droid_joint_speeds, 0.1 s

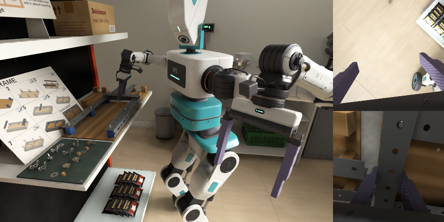R joints 82 79 -70 136 -98 99 84, 364 -339 40, 24 -14 -96, 49 87 0, 42. L joints 88 129 -61 124 102 -97 18, 209 544 120, 25 9 -96, 36 -93 0, 128. Torso joints 318. Base. Camera 500 806 435, -33 -86 -40, -93 36 -1

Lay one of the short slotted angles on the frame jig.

[-0.05, 0.01, -0.03, 0.02, -0.06, -0.05, 0.01, 0.75, 0.00, 0.00, 0.00, 0.00, 0.00, 0.00, 0.00, 0.00, 0.000, 0.000, 0.000, 0.00]
